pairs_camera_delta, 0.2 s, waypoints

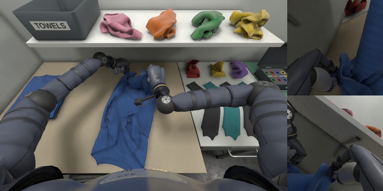R 26 -115 567, -15 -26 95, -13 -95 -28, 0, tips 15 39 125, 21 52 126, 6 54 127, -13 47 122, -27 49 109. L -113 -159 757, 10 42 90, -75 63 -21, 1, tips 14 -34 125, 21 -51 126, 2 -50 127, -13 -47 122, -28 -49 109. Base. Head 0 54. Camera 597, 0 -58 -81

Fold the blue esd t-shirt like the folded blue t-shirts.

R: position x=+0 y=-1 z=+1 thumb thumb_x=+4 thumb_y=+37 thumb_z=-19 index index_x=-2 index_y=-23 index_z=-11 middle middle_x=-1 middle_y=-14 middle_z=-7 ring ring_x=+0 ring_y=+0 ring_z=+0 little little_x=+0 little_y=+1 little_z=+0 | L: position x=-14 y=-5 z=-10 rotation rx=+2.5 ry=+0.2 rz=-5.7 grip=-1 thumb thumb_x=+6 thumb_y=-37 thumb_z=-18 index index_x=-1 index_y=+21 index_z=-10 middle middle_x=+3 middle_y=+12 middle_z=-7 ring ring_x=+0 ring_y=+0 ring_z=+0 little little_x=+0 little_y=-1 little_z=+0 | base forward=+0 left=+0 turn_left=+0.0
